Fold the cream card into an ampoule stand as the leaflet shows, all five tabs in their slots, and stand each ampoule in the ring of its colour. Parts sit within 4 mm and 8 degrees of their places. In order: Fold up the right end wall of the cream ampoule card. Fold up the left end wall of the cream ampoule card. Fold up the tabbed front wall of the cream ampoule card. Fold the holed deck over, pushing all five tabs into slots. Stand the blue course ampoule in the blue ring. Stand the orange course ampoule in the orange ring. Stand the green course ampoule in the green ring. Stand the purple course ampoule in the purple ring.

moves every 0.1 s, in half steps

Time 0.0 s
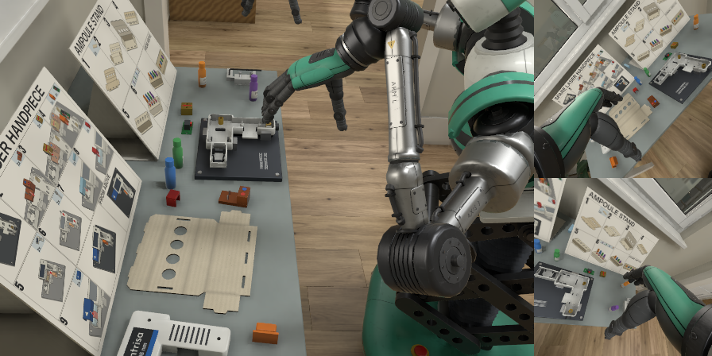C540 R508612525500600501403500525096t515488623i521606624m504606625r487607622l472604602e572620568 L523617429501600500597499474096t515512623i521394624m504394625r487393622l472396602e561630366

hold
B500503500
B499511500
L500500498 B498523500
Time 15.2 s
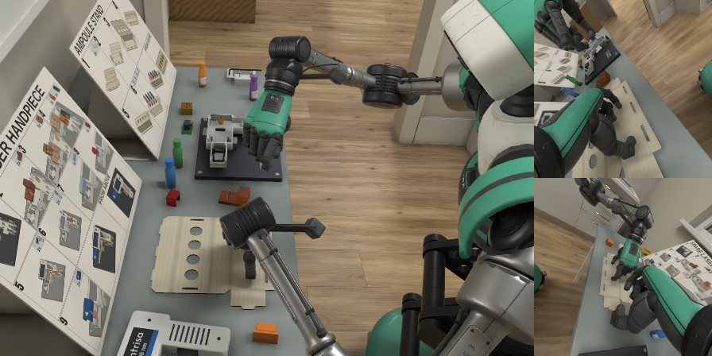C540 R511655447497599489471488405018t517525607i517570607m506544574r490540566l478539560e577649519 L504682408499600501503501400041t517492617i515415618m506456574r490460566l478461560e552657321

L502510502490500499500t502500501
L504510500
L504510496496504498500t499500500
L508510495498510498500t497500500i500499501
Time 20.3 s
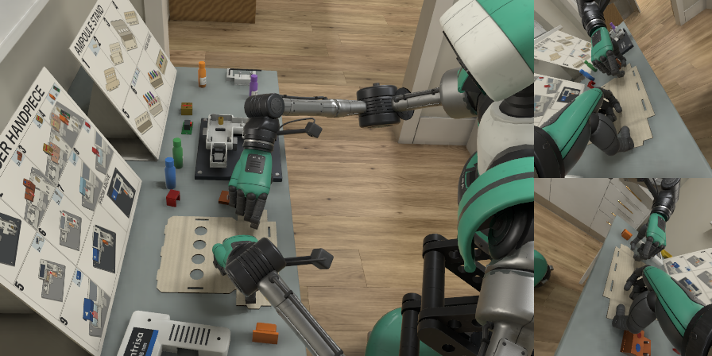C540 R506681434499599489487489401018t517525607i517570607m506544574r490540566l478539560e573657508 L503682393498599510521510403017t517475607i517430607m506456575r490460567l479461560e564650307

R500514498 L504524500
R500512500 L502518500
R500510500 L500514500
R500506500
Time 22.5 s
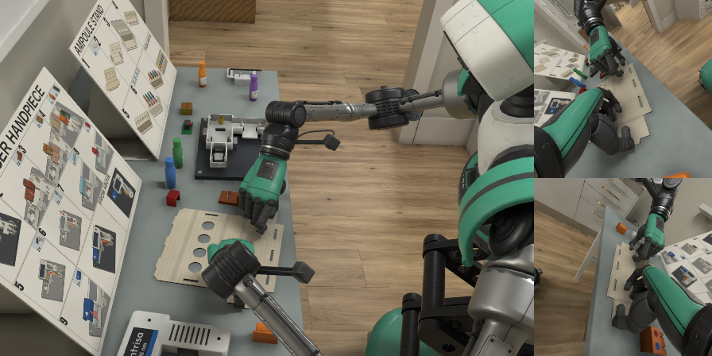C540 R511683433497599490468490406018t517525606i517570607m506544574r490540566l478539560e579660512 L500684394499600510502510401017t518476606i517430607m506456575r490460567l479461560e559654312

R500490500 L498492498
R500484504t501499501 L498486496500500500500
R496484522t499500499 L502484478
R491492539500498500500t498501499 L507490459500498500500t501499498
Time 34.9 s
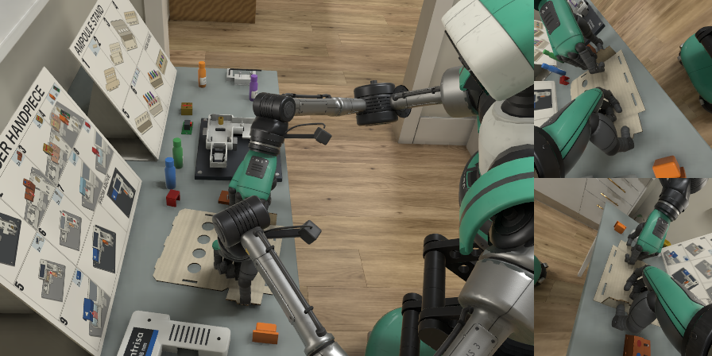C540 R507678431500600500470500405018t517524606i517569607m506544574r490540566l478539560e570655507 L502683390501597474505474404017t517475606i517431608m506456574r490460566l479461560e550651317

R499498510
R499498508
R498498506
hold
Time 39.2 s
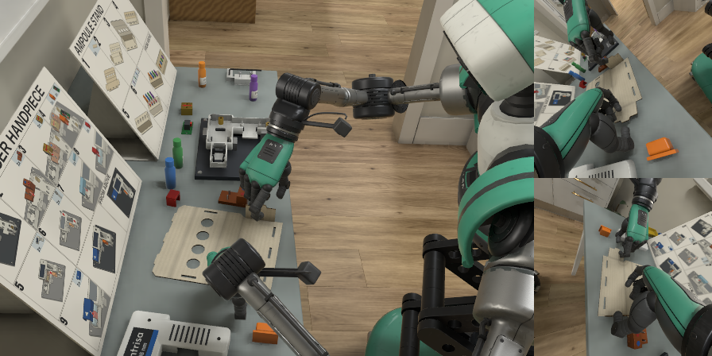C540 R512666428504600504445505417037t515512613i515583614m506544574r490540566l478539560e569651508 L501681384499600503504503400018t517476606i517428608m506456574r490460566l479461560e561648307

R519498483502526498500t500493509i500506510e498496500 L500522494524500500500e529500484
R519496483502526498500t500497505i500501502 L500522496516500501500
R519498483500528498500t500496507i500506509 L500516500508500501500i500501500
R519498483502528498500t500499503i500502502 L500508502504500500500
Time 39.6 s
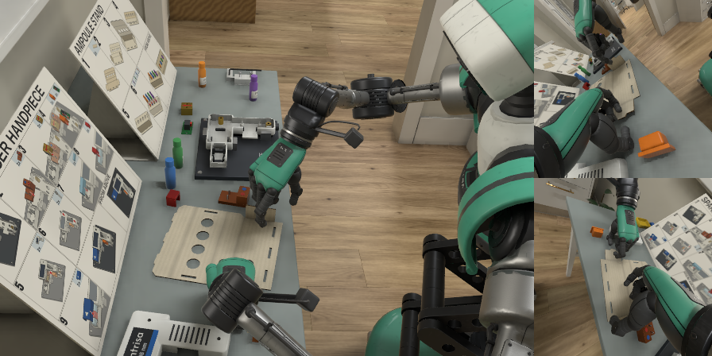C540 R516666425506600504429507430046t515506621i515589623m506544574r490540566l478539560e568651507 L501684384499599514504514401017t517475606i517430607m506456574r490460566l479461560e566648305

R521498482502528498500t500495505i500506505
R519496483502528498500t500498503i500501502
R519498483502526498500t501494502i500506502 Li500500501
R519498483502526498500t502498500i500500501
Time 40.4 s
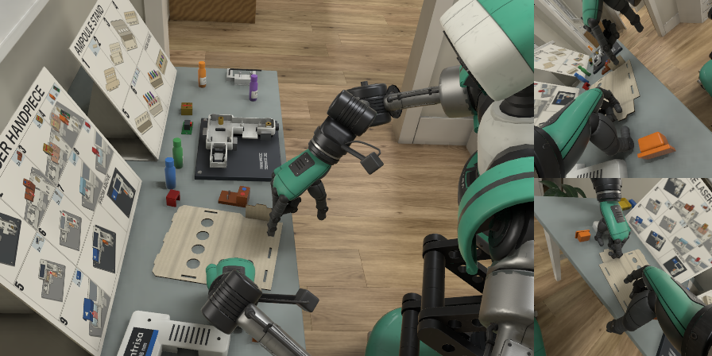C540 R524665418509600503408509463061t515496624i515599626m506544574r490540566l478539560e565652500 L501685384499599514504514401017t517475606i517431608m506456574r490460566l479461560e566648305

R515526489502518498500t500492499i500507498
R510544493502510498500t500493498i500506498
R504548498502506500500t500494499
R502540500
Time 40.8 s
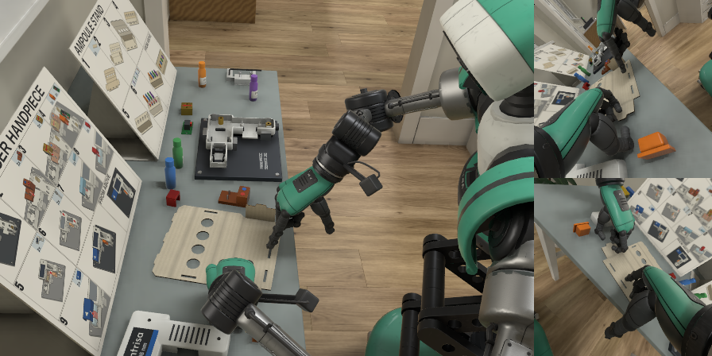C540 R526673416510599503405510470072t515488623i515604624m506544574r490540566l478539560e566655498 L501685384499599514504514401017t517475606i517430608m506456574r490460566l479461560e566648305

R502530500500500500500
R500524500
R502520500
R504518500
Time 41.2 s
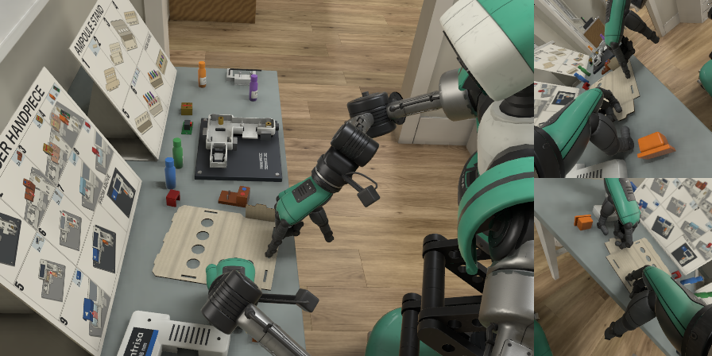C540 R526678416510599503405511470073t515487623i515605624m506544574r490540566l478539560e568657499 L501685384499599514504514401017t517475606i517430608m506456574r490460566l479461560e566648305

R504516500
R504516500i501500500
L500502500
hold
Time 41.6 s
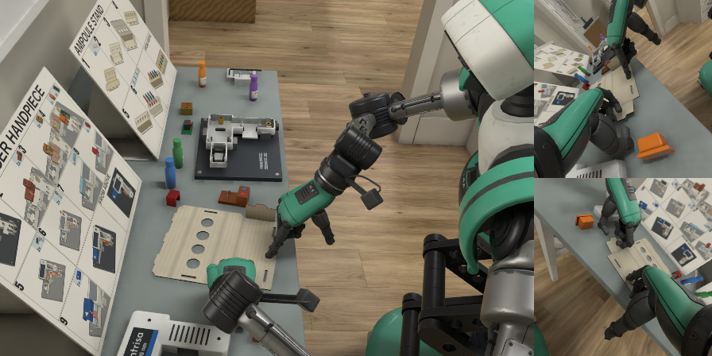C540 R526679416508600502405508470073t515487623i514606623m506544574r490540566l478539560e569658499 L501685384499599514504514401017t517475606i517430608m506456574r490460566l479461560e566648305

Ri502499501
Ri503499501
Li500501500
hold
Ri503498501
Ri503498501
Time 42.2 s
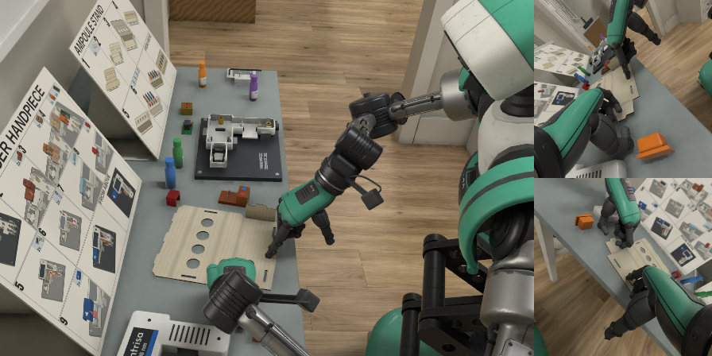C540 R526679416507600502405508470073t515487623i514607623m506544574r490540566l478539560e569658500 L501685384499599514504514401017t517475606i517431608m506456574r490460566l479461560e566648305

Ri504497501
hold
Ri504497502
hold
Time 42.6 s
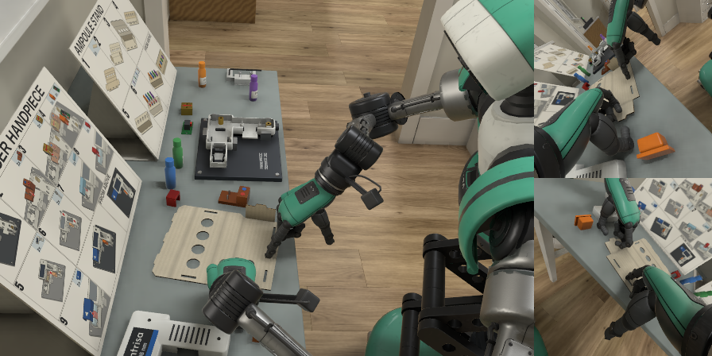C540 R526679416507600502405507470073t515487623i515607623m506544574r490540566l478539560e569658500 L501685384499599514504514401017t517475606i517431608m506456574r490460566l479461560e566648305

Ri504496502 L498500498
hold
Li499500500
L498502498
Li500499500
Ri503496502
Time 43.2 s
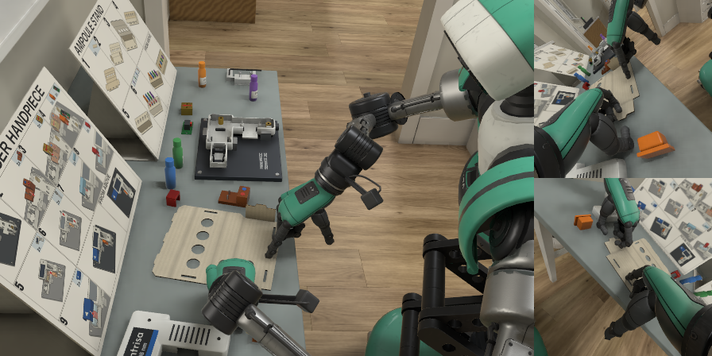C540 R526679416507600502405507470073t515487623i515606623m506544574r490540566l478539560e569658500 L501685384499599514504514401017t517475606i517431607m506456574r490460566l479461560e566648305

hold
hold
R502516498e498496500 L497500516496500500500
R502518498 L494500532490500499500
R502518500i504496502 L496498530480500499500
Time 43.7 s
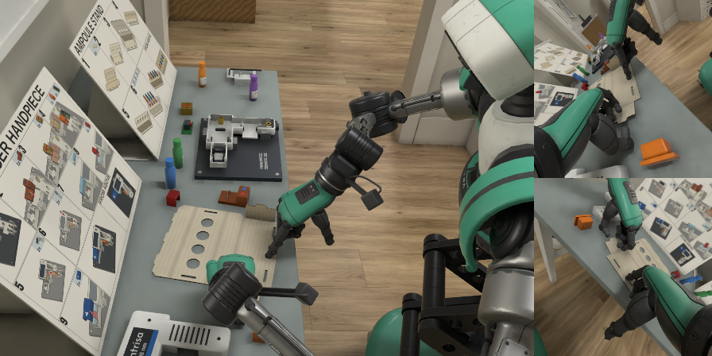C540 R526679416507600502405507471073t515487623i515606624m506544574r490540566l478539560e569657500 L501685387500599511504511401017t517475606i517430607m506456574r490460566l479461560e563650307

L497498518472500500500
Ri504495502 L501494514468500498500
L501494516468500498500
L502496522468500498500t500499500
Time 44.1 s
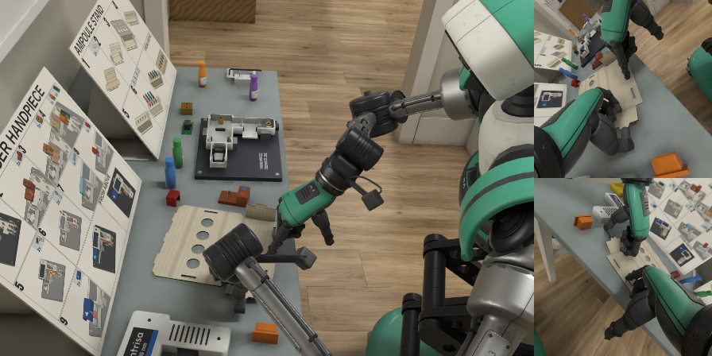C540 R526679416506600502405506471073t515487623i515606624m506544574r490540566l478539560e569657500 L500684389500599489504489401019t517477607i517430607m506456574r490460566l479461560e555650312

L504500526470500498500
L504500532478500500500t500497499
Ri505496502 L504502534486500499500t501495498
L507504536496500498500t502493497
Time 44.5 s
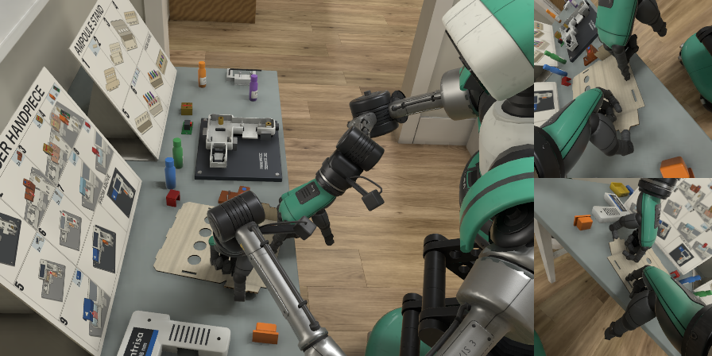C540 R526679416506600502405506471072t515487623i514604624m506544574r490540566l478539560e569657500 L501682392501596473504473404022t514481608i517430607m506456574r490460566l479461560e548651320

L507506536504500500500
Ri506498501 L509506535512502499500t504490496
Ri507500500 L508506533518502499500t505489496
L508506533522500498500t506488496
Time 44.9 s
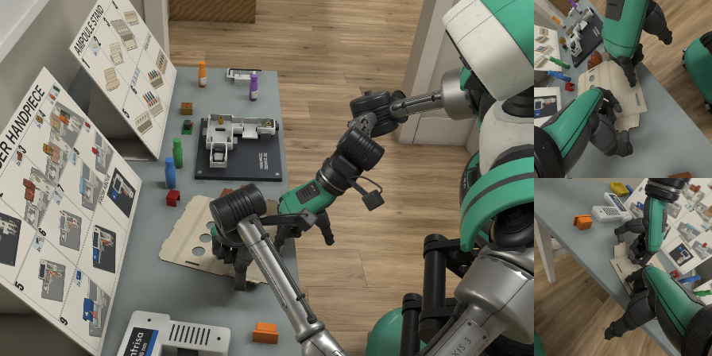C540 R526679416506600502404506471070t515487623i514601625m506544574r490540566l478539560e569657500 L501681397500598479504479402023t513481606i517430607m506456574r490460566l479461560e547652321

Ri507503499 L508508531524500500500t507487495
Ri507505499 L510512529526502500500t507488496
Ri507506498 L508520527526502498500t507490497
Ri506506498 L501510514526500500500t503496500
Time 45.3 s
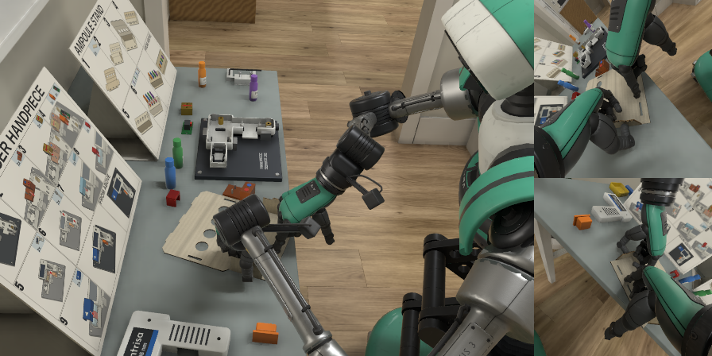C540 R526679417506600502404506471070t515487623i516601625m506544574r490540566l478539560e569658501 L502682403500600495503495400015t519473603i517430607m506456574r490460566l479461560e551655320

Ri506507498 L501514508524498500500t502496501
Ri505508498 L498518504518498501500t501496501i500501500
L498520502510500499500t500496502m500502499
Ri505508497 Lt499498503
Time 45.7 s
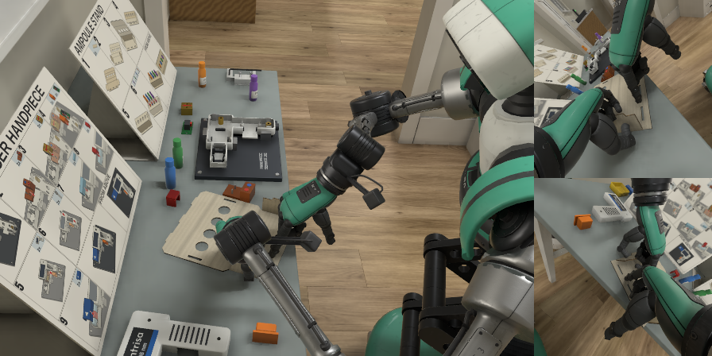C540 R527679417506600502405506471072t515487623i516604624m506544574r490540566l478539560e569657501 L503683405499600507504507400013t520471604i517431607m506456574r490460566l479461560e555657318

L498510498t498500503
Lt498502503
Ri503503499 Lt498503503m500499500
Ri503502500 Lt498504502
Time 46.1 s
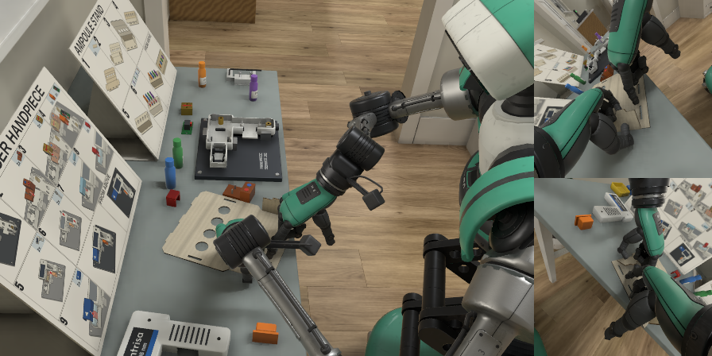C540 R527679416506600502405506470074t515487623i517609622m506544574r490540566l478539560e569658500 L503683405499600508504508400012t518471606i517431607m506457574r490460566l479461560e555657317

Lt498504502
Ri502500500 Lt499504502
Ri502499500 Lt499503501
Ri501498500
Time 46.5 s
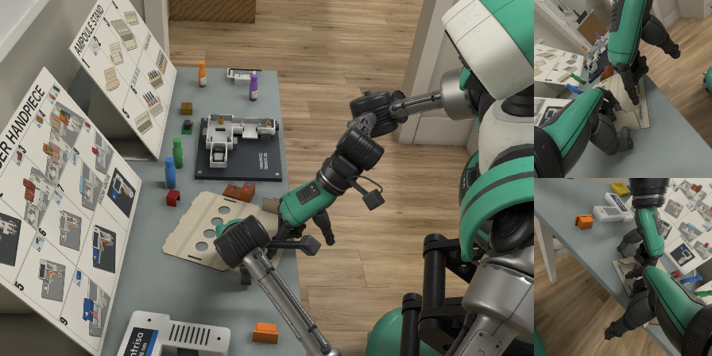C540 R526679416506600502405507470074t515487623i517609622m506544574r490540566l478539560e569658500 L503684405499600508504508400017t516476608i517431607m506456574r490460566l479461560e555657317

Ri501497501 Lt500502500m500500501
Ri501494502 Lt501500499
Ri501492503 Lt501499499m500501501
Ri501490503
Ri500488504
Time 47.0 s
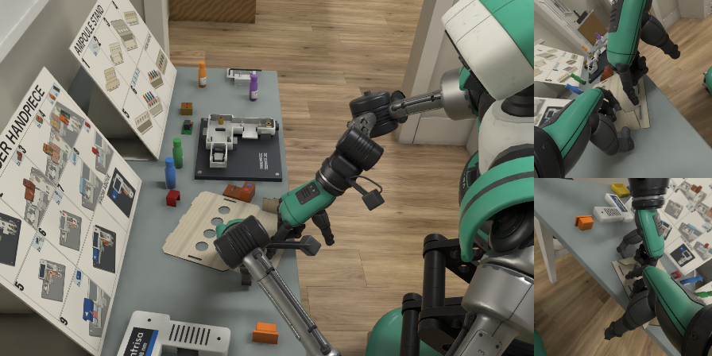C540 R526679416506600501405506470074t515487623i516607623m506544574r490540566l478539560e569658500 L503684405499600508504508400017t517476607i517431607m506457574r490460566l479461560e555657317

Ri500486504 L498500496496500498500m500500501
Ri500484504 L497494492492500499500
L497490490490500499500
Ri501485504 L497488486488500499500
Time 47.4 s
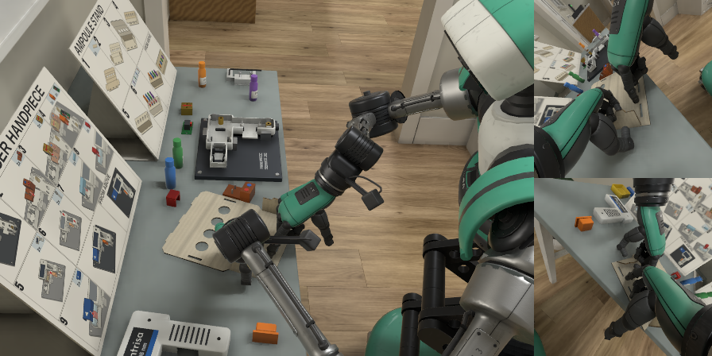C540 R526679416506600501405506470073t515487623i516606623m506544574r490540566l478539560e569657500 L502682404500600504504504400017t517476607i517431607m506457575r490460566l479461560e554656318

L497488484
L497492480
L497494480498500500500
L497494480496500498500
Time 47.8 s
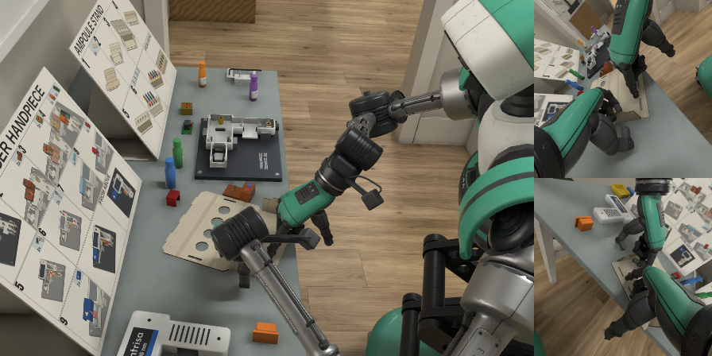C540 R526679416506600501405506470072t515487623i516605624m506544574r490540566l478539560e569657500 L502680399500600500504500400017t517476607i517431607m506457575r490460566l479461560e553654316

L497496482498500500500
Ri500486503 L497496484502500500500
L497496488
L497496490m500500499
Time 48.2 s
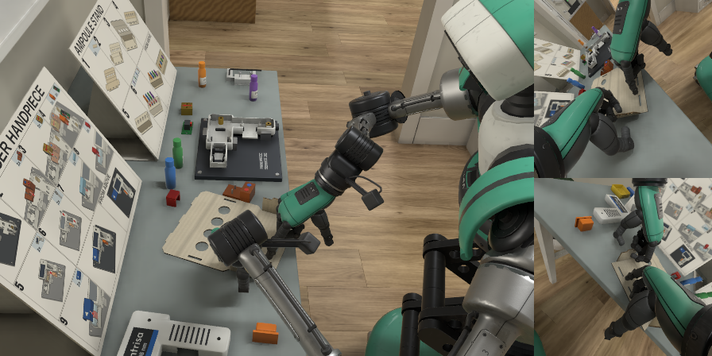C540 R526679416506600501405506470073t515487623i515605624m506544574r490540566l478539560e569657500 L501679396500600500504500400017t517476607i517431607m506457575r490460566l479461560e554652314

L497498492
L497498492
hold
hold
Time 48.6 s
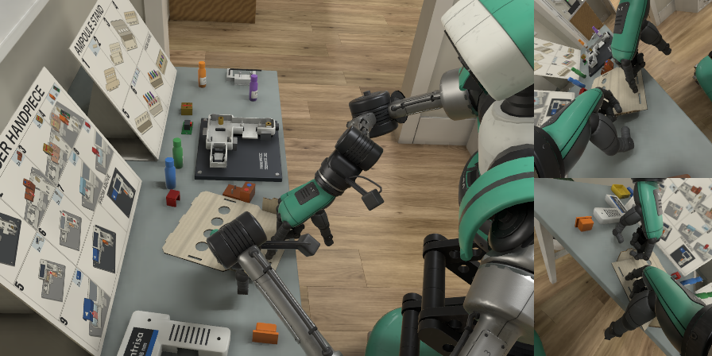C540 R526679416506600501405506470073t515487623i515605624m506544574r490540566l478539560e569657500 L501679395500600500504500400017t517476607i517431607m506457574r490460566l479461560e555652314

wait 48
Ri500486503
hold
hold
hold
hold
hold
hold
hold
hold
hold
hold
hold
Ri500486504
hold
hold
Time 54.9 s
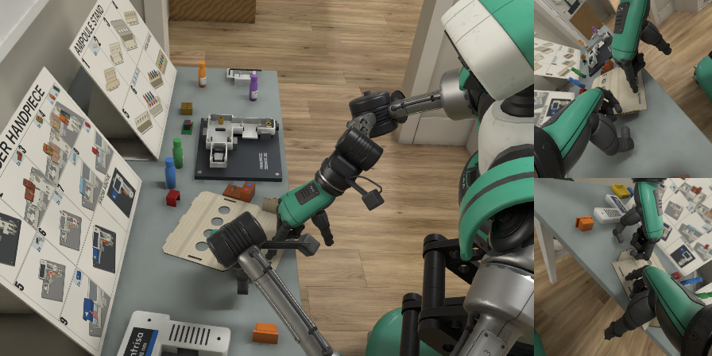C540 R526679416506600501405506469072t515487623i515605624m506544574r490540566l478539560e569657500 L501679395500600500504500400017t517476607i517431607m506457574r490460566l479461560e555652314

hold
hold
Ri501486503
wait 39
Ri500486503
hold
hold
hold
hold
hold
hold
hold
hold
hold
hold
hold
hold
hold
hold
hold
hold
Ri501486504
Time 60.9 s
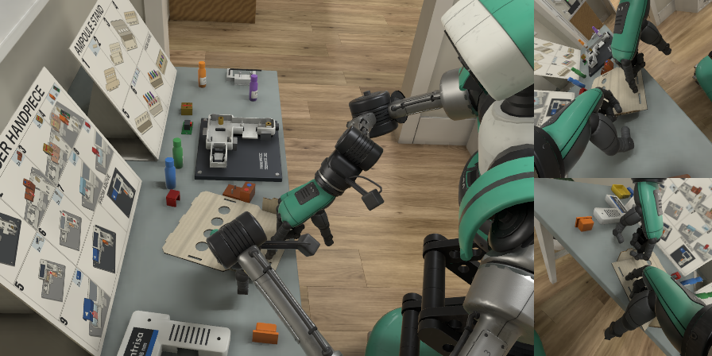C540 R526679416506600501405506469073t515487623i515605623m506544574r490540566l478539560e569657500 L501679395500600500504500400017t517476607i517431607m506457574r490460566l479461560e555652314

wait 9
Ri500486503
hold
hold
hold
hold
L498478506
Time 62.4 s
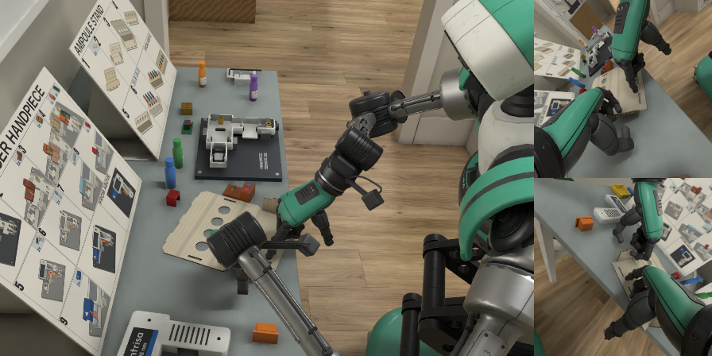C540 R526679416506600501405506469072t515487623i515605624m506544574r490540566l478539560e569657500 L501679395500600500504500400017t517476607i517431607m506457574r490460566l479461560e555652314

L495460512498504500500
L468464528490512501500
L441484544484520501500
L424496556480526501500
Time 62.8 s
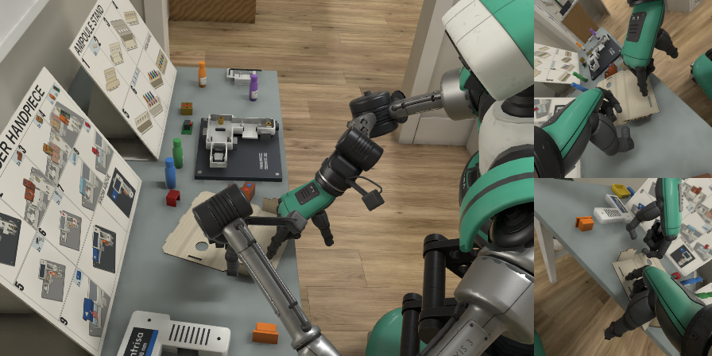C540 R526679416506600501405506470073t515487623i515605624m506544574r490540566l478539560e569657500 L495673400499600494496494400017t517476607i517431607m506457574r490460566l479461560e545652323

L422502558478528502500
L431520549480526503500
L445540540484520503500
L468552522
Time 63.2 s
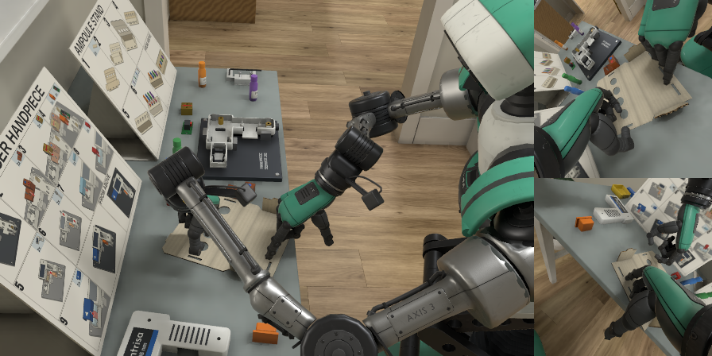C540 R526679416506600501405506469072t515487623i515605624m506544574r490540566l478539560e569657500 L481676410496598481479481404017t517476607i517431607m506457574r490460566l479461560e532648343

L485552509496504502500
L496542498
L500528498
L500514500
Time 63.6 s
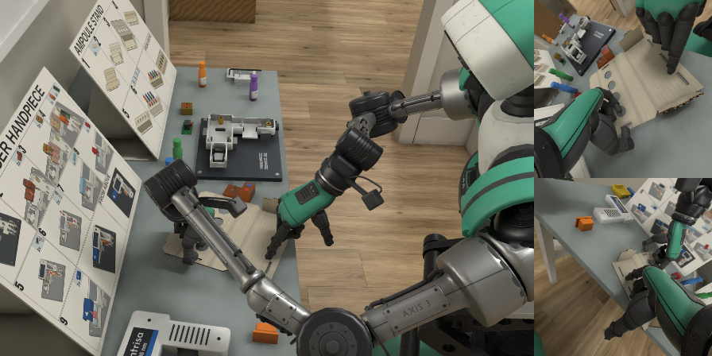C540 R526679416506600501405506469072t515487623i515605624m506544574r490540566l478539560e569657500 L480684411495598479477479405017t517476607i517431607m506457574r490460566l479461560e532650345

hold
Li500499501
hold
Li500498501
Ri501486503
Li499497501
hold
Ri501486504
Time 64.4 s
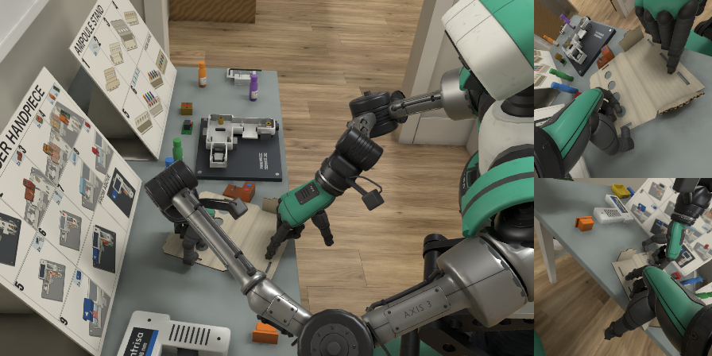C540 R526679416506600501405506470073t515487623i515605623m506544574r490540566l478539560e569657500 L480684411495598480477480405016t517476607i517432607m506457574r490460566l479461560e533651344

hold
Li499497502
hold
hold
Li499497501
hold
Li499496501
hold
hold
hold
hold
hold
hold
hold
hold
hold
hold
hold
hold
Li499496501
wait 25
R504514504 L495506492
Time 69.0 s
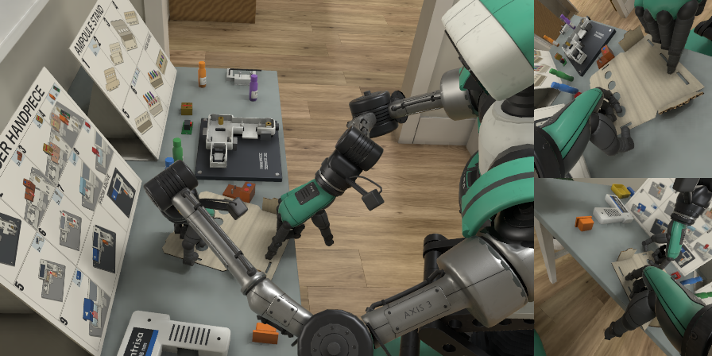C540 R526679416506600501405506470073t515487623i515605624m506544574r490540566l478539560e569657500 L480684411495598480477480405017t517476607i517431608m506457574r490460566l479461560e533651344

R502510504 L493506484
R500510500503498492500 L493506480500496500500
R500510498503494492500 L495506480498494500500
R498512494503490492500 L494506474498490500500i500501500
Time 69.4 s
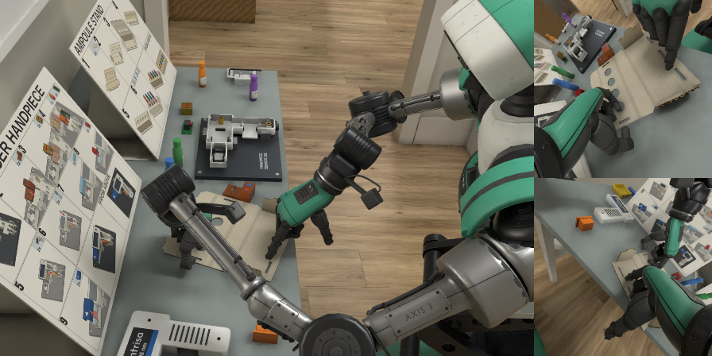C540 R526679416507600502405507469072t515487623i515604624m506544574r490540566l478539560e568657500 L479684408495598481478480404019t517476607i516426609m506457574r490460566l479461560e533651343

R495512492504488494500 L494506468498486500500i501503500
R493514490504486494500 L493508460498484500500i501504499
R491514489502484494500 L491508461498484498500i501505499
R491514489501484492500 L491508463498486498500i500506499
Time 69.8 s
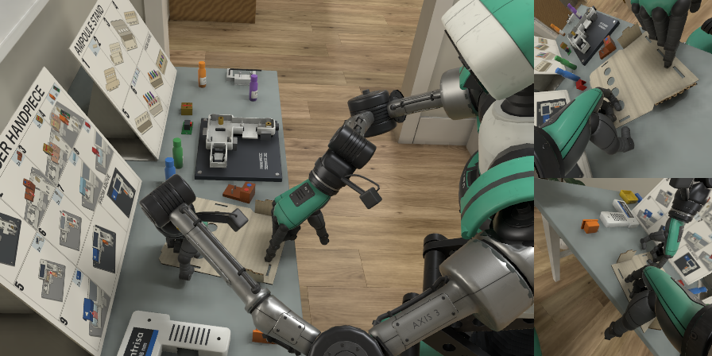C540 R524678414506600503408507461070t515487623i513600625m506544574r490540566l478539560e568656499 L478684403496598480487480403020t517476607i517426609m506457574r490460566l479461560e535651338

R493514490503486492500i503492502 L492506467498486500500i500507499
R495514492504488494500i504492502 L494506470498488500500i500507498
R498516494i504492502 L494506476498492500500i501507498
R500518496502494494500i504492502 L495506484i501506498
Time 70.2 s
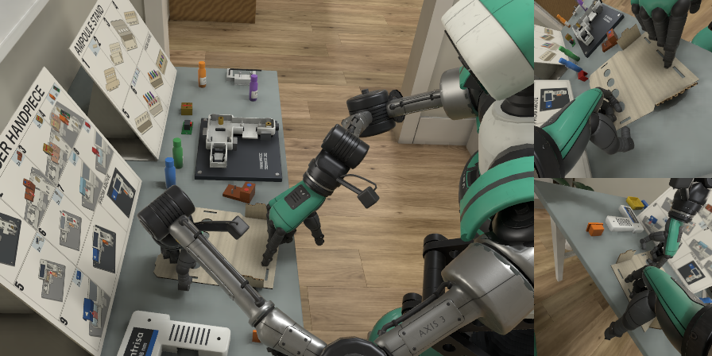C540 R522678413506600504412507454070t515487623i514600625m506544574r490540566l478539560e567656499 L477684397499598480495480402018t517476607i517429608m506457574r490460566l479461560e537651334

R502520498i504493502 Li501506498
R504522500503498492500i504493502 L498506496498498498500
R504524500i505493502
Li500502499
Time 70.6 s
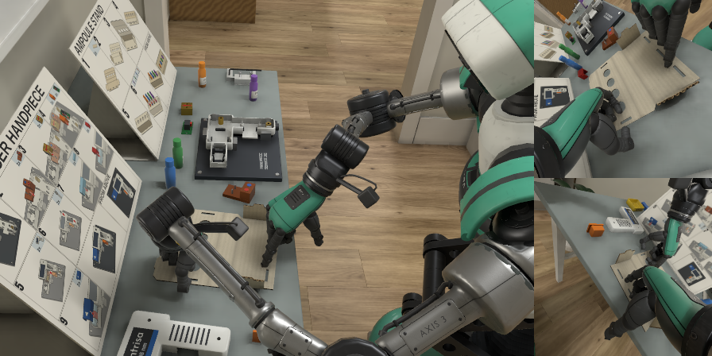C540 R522678412505600503412506453070t515487623i514600625m506544574r490540566l478539560e567656499 L477684396499598479496479402016t517476607i517433607m506457574r490460566l479461560e537651334

Li500499500
Ri505493502 L498504498500500500500i499498501
hold
Ri505493502 Li499497502
Li499496502
hold
